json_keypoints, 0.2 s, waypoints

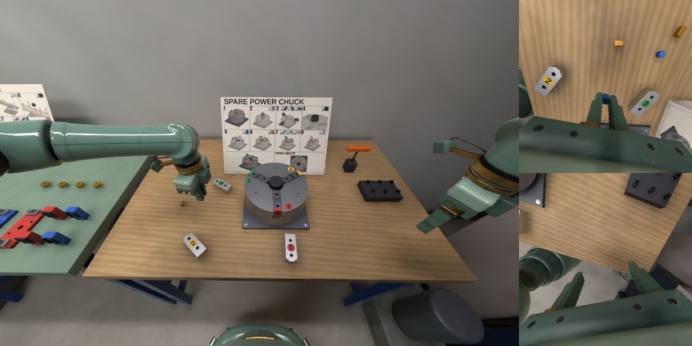R 350 -384 197, 0 0 -100, 52 -86 0, 80. L 481 190 92, 0 0 -100, 99 -17 0, 13. Base. Camera 153 1 538, 69 1 -72, 1 -100 0
{"right": {"points": [349.8, -384.2, 316.8, 323.8, -341.3, 196.9, 375.3, -426.8, 196.6]}, "left": {"points": [481.6, 189.2, 211.9, 497.4, 186.9, 91.9, 465.4, 192.3, 91.9]}, "base": [0.0, 0.0, 0.000]}

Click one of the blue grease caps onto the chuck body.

{"right": {"points": [349.8, -384.5, 316.7, 323.8, -341.4, 196.9, 375.4, -426.9, 196.6]}, "left": {"points": [482.6, 139.7, 226.4, 492.3, 137.9, 106.4, 472.6, 141.3, 106.4]}, "base": [0.1, -0.1, 0.000]}
